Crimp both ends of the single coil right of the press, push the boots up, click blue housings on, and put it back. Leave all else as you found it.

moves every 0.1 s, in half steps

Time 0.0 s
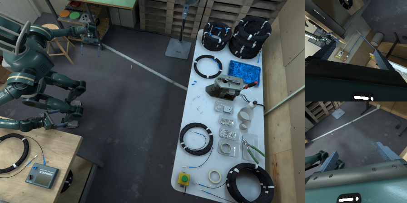C564 R348792366561561550564498423110e240745347 L379783490496550413590539519110e327796571

hold
R500494500 L500494500
R500480500e500482500 L500480500e500482500
R500464500e500464500 L500464500e500464500
R500454500e500454500 L500454500e500454500
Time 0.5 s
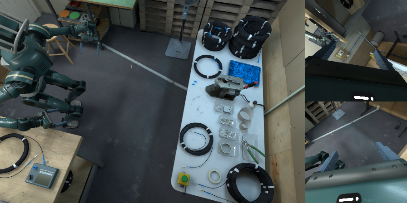C564 R348786366562561549564498423110e240741348 L379777490496550413590539519110e328792571

R500452500e500454500 L500452500e502454500
R500456500e500456500 L500456500e500456500
R500468500e500460500 L500468500e496462500
R500484500 L500486500
hold
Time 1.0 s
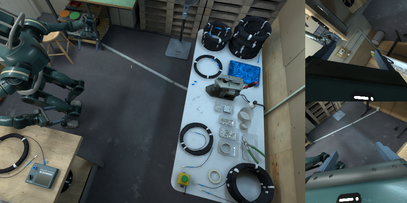C564 R348778366561561550564498423110e240731347 L379769490496550413590539519110e327782571

hold
hold
hold
hold
L500496498
L500490494496498504500
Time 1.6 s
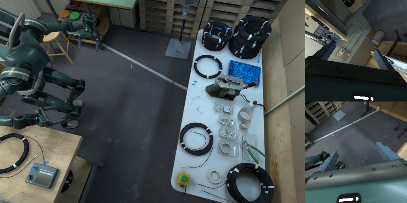C564 R348778366561561550564498423110e240731347 L379769490496550413590539519110e327782571

L499482486491496509500e500498500
L498474478483494513500e500496502
L496462474479492520500e502494502
L496452470474490526500e502494502
L495440466469490535500e504492502
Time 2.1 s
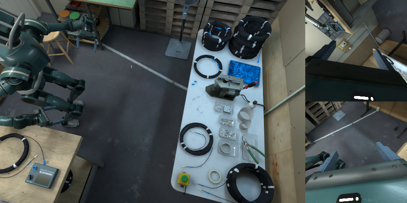C564 R348778366561561550564498423110e240731347 L378760484496535406581555517110e328781571

L497432464465490543500e506492502
L501422466462488549500e506492502
L504416470458488557500e504492502
L510410477455490566500e504490502
L519410484454492574500e506488502
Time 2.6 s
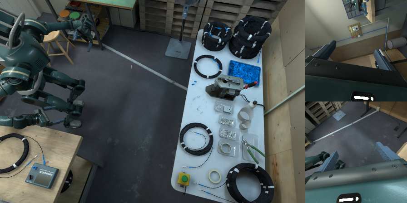C564 R348778366561561550564498423110e240731347 L379739476498497400543590496110e330778571

L529412492451494584500e506488502
L540418499449496592500e506488502
L553430506449500596500e506486504
L565444511448502602500e508486501
L576464516448502608500
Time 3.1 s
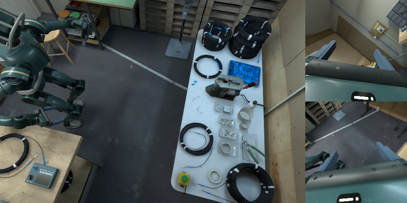C564 R348778366561561550564498423110e240731347 L389720475518462409471586458110e332774572

L582486520447502613500
L586508523447500613500
L580526528448498608500
L569538533450494602500
L557550536453490596500e499480510
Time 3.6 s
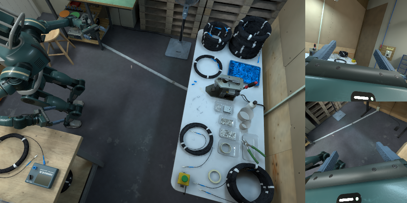C564 R348778366561561550564498423110e240731347 L412722483565465433426486435110e333771573

L543562535457486592500e499478512
L531572534457484590500e499480510
L518584531461480585500e499482510
L507588532466478581500e499482508
L493588533470476577500e499482508
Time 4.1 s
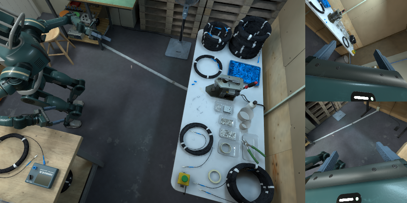C564 R348778366561561550564498423110e240731347 L419743491588508452478418446110e332766576

L482586531473474570500e498486506
L472582528479472564500e499484508
L466576529483472558500e498486506
L462566527486474551500e498488506
L462558525490476545500e498490504
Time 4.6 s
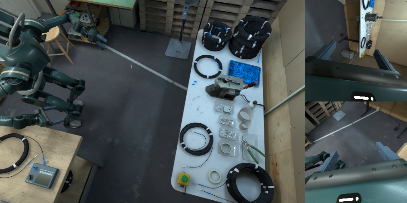C564 R348778366561561550564498423110e240731347 L411764499581549468539414467110e332762578

L464550523493478539500e500490502
L466540521497480532500e500492502
L471530518498484526500e500494502
L479522514499488518500e500494502
L485516509499492512500
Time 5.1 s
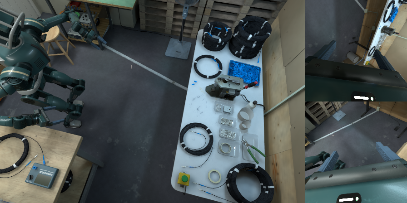C564 R348778366561561550564498423110e240731347 L403773504570568478565427478110e331760579

hold
L498500500500500502500
hold
L500500500
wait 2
R502502502
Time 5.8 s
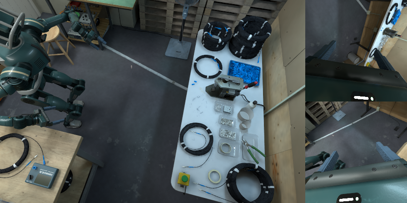C564 R348778366561561550564498423110e240731347 L402774505568571480568429480110e331760579

R506504506498496502500
R513504509498494506500e521502482
R519506513497492508500e528506476
R523508516497490508500e538506471
R528510518495488508500e549510466
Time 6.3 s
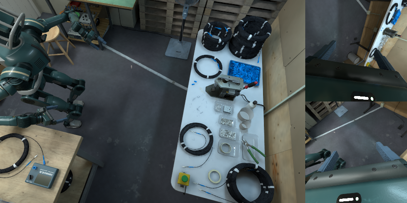C564 R352779369555565552569499427110e247731342 L402774505568571480568429480110e331760579

R534512521493486511500e561508463
R540512527491486513500e571512460
R545510533491488513500e575516462
R549508536491488509500e586512467
R553510542491488509500e594516470
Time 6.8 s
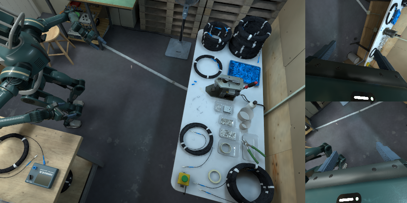C564 R361782376543574552576502436110e266735333 L402774505568571480568429480110e331760579

R560508547491490507500e602522476
R562504553489492507500e607526481
R563500557490494505500
R565496565492496501500
R566494569494498498500
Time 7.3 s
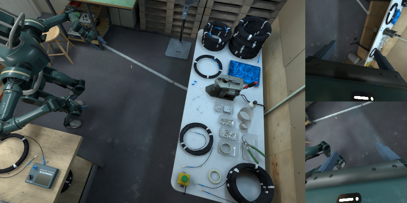C564 R379783391534581548582500442110e295742329 L402774505568571480568429480110e331760579

R562490573496500498500
R558486576498502496500
R554482578502504494500e593532531
R550480578504506494500e585538535
R544480577506506496500e577534538
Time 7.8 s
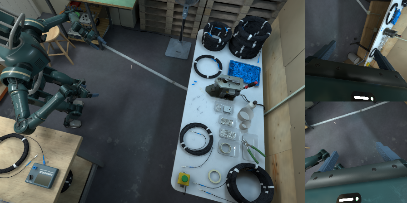C564 R394779412537580546580497441110e321751335 L402774505568571480568429480110e331760579

R538478571506506496500e569524539
R531478566506508496500e559524537
R527478558508508495500e549522536
R520482551508506497500e539520531
R515484541508504497500e532518530
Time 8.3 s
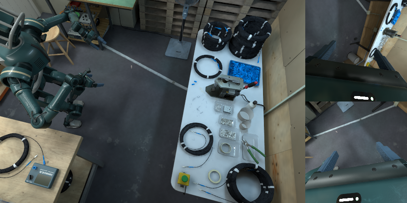C564 R402774428542577548577498436110e337757346 L402774505568571480568429480110e331760579

R511488531506504500500
R506492522504504500500
R503496512
R500498504
hold
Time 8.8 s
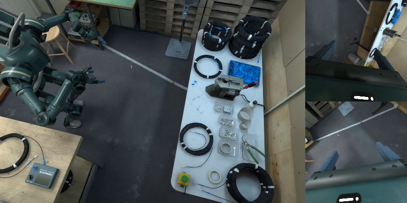C564 R404772434544575550575500434110e340758349 L402774505568571480568429480110e331760579

hold
hold
B502500499
B508499495
B519498490
B530497483
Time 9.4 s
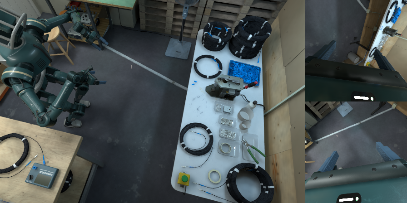C564 R407771432545574549574500433110e342758348 L406774503568571479567429479110e337760578

B541497477
B549496473
B557494469
B562493466
B566493463
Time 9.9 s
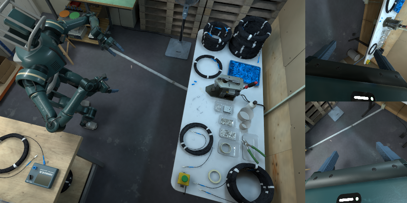C564 R434771414551574544565500424110e357758340 L441774485564571471565429471110e375760569

B567493462
B566493463
B563493465
B558494467
B552495470
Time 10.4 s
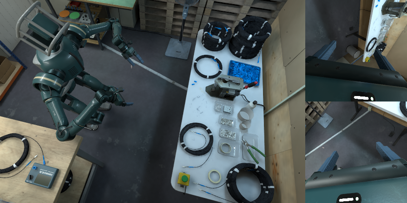C564 R460772391556575537555500416110e374758327 L476774460560571463560429463110e424760551

B545496475
B536497480
B525498486
R498498501 B513499492
B505499498
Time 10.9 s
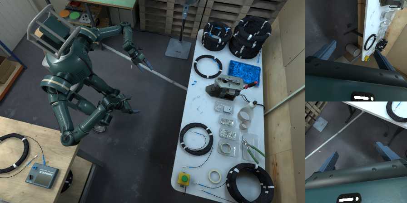C564 R470772380558575533550500413110e382758320 L491774448558571459558429459110e447760540

B506499500
B514498501
B523497500
B531496500
B538495500
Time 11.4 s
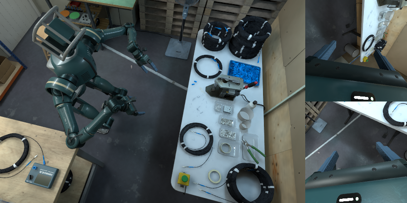C564 R480771376558574533550500413110e391758316 L500774444558571459558429459110e455760537

B545494501
B551494501
B555493500
B560492500
B565491501
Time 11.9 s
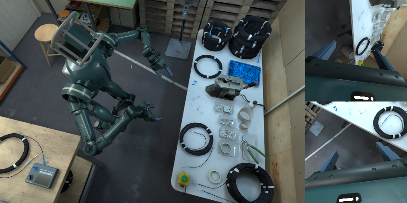C564 R507771365558574533550500413110e417758306 L527774433558571460558429460110e480760527

B568491501
B570491501
B570491501
B572491501
B571491500
